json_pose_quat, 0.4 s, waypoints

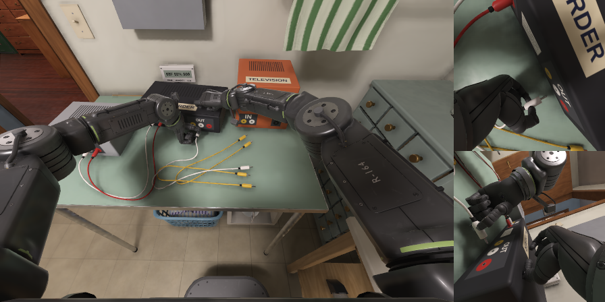R 702 89 102, 49 38 -78, 0 90 44, 10, tips 11 25 89, 14 58 91, 5 37 62, -8 34 55, -18 33 50. L 622 107 34, 17 -83 -53, -6 -54 84, 3, tips 15 -27 91, 15 -48 91, 5 -38 52, -9 -36 47, -18 -35 43. Base. Head 0 50. Camera 127 0 530, 64 0 -77, 0 -100 0
{"right": {"position": [0.702, 0.089, 0.102], "rotation": [0.250, 0.057, 0.942, 0.216], "gripper": 0.010, "thumb": [0.011, 0.025, 0.089], "index": [0.014, 0.058, 0.091], "middle": [0.005, 0.037, 0.062], "ring": [-0.008, 0.034, 0.055], "little": [-0.018, 0.033, 0.050]}, "left": {"position": [0.622, 0.107, 0.034], "rotation": [0.478, 0.874, 0.015, 0.090], "gripper": 0.003, "thumb": [0.015, -0.027, 0.091], "index": [0.015, -0.048, 0.091], "middle": [0.005, -0.038, 0.052], "ring": [-0.009, -0.036, 0.047], "little": [-0.018, -0.035, 0.043]}, "base": [0.000, 0.000, 0.000], "head": [-0.002, 0.873]}

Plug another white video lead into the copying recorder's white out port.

{"right": {"position": [0.702, 0.089, 0.095], "rotation": [0.248, 0.057, 0.941, 0.223], "gripper": 0.017, "thumb": [0.018, 0.018, 0.092], "ring": [-0.008, 0.033, 0.055], "little": [-0.017, 0.033, 0.049]}, "left": {"position": [0.623, 0.108, 0.034], "gripper": 0.000, "thumb": [0.015, -0.034, 0.088], "index": [0.017, -0.040, 0.087]}, "head": [0.000, 0.872]}
